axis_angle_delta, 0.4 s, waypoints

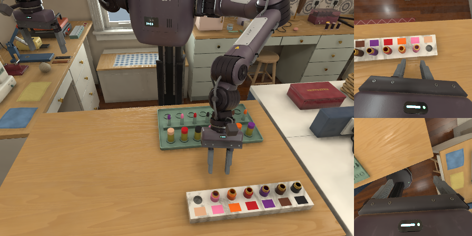R 444 -323 1184, 0 0 -100, 0 -100 0, 110. L 683 303 973, 48 7 -87, 14 -99 0, 38. Base. Camera 1072 242 1500, -74 -13 -66, -18 98 1

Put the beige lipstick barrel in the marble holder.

right position: 0.0 0.1 0.0; rotation: -0.94 -0.33 -0.04 0.1
left position: -16.3 0.5 0.5; rotation: 0.00 0.01 -1.00 22.2; gripper: 4.1
base: 0.0 0.0 0.0
